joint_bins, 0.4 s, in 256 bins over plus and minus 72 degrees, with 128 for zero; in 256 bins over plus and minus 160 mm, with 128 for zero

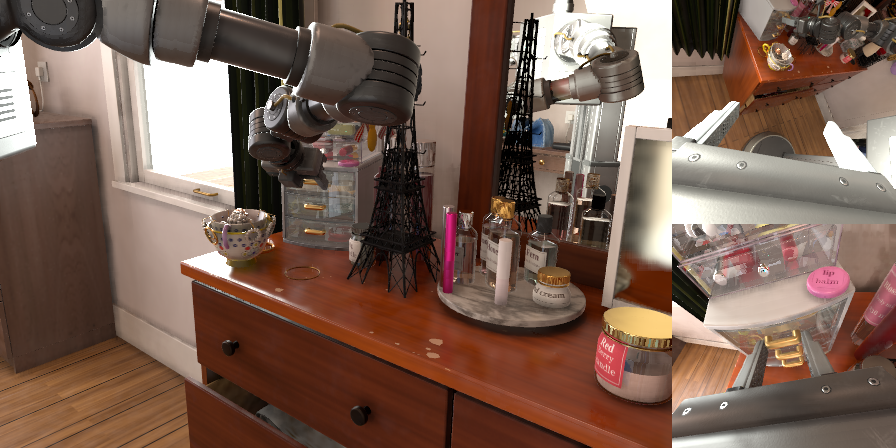R joints 17 76 -40 117 -17 -58 -75, 524 -537 949, 74 -34 -57, -42 -91 0, 44. L joints 84 33 -60 114 -66 18 -70, 464 30 1177, -9 -77 -63, -91 -19 36, 110. Torso joints 784. Camera -662 -530 1210, 96 -5 -28, -5 -100 0

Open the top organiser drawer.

121 136 126 143 127 122 139 81 128 128 128 128 128 128 128 255 128
